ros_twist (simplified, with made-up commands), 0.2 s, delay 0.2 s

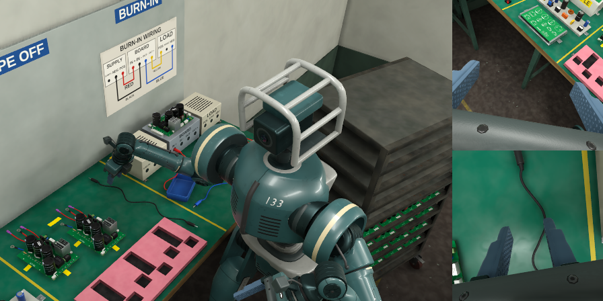R 164 -637 881, 8 -33 -94, -96 -27 1, 38. L 385 215 1185, 63 -50 -59, -62 -78 -1, 110. Base. Camera 866 571 2116, -57 -53 -62, -72 70 6

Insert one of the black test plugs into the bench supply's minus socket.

right_twist: {linear: {x: 0.026, y: -0.147, z: -0.067}, angular: {x: -0.05, y: -0.02, z: 0.05}}
right_gripper: {position: 0.038}
left_twist: {linear: {x: 0.000, y: 0.000, z: 0.000}, angular: {x: 0.00, y: 0.00, z: 0.00}}
left_gripper: {position: 0.110}
cmd_vel: {linear: {x: 0.000, y: 0.000}, angular: {z: 0.00}}
